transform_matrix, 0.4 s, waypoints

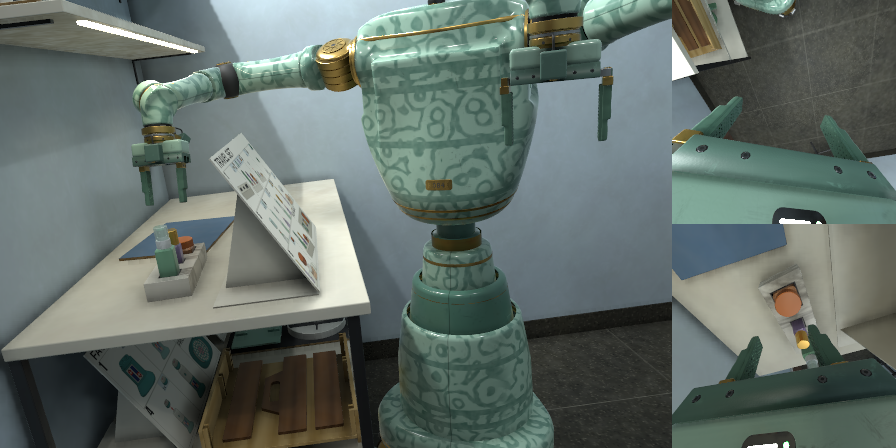R 431 -527 159, 22 7 -97, -32 95 0, 65. L 467 245 256, 0 0 -100, 0 100 0, 110. Base. Camera 1255 268 369, -87 -42 -28, -40 91 -11
right matrix: -0.921 -0.325 0.215 0.431 -0.316 0.946 0.074 -0.527 -0.228 0.000 -0.974 0.159; gripper: 0.065
left matrix: -1.000 -0.001 -0.002 0.467 -0.001 1.000 0.000 0.245 0.002 0.000 -1.000 0.256; gripper: 0.110
base: 0.000 0.000 0.000

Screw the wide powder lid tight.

right matrix: -0.890 -0.326 0.318 0.433 -0.306 0.945 0.112 -0.533 -0.337 0.003 -0.941 0.189; gripper: 0.105
left matrix: -1.000 -0.001 -0.001 0.468 -0.001 1.000 0.000 0.245 0.001 0.000 -1.000 0.256
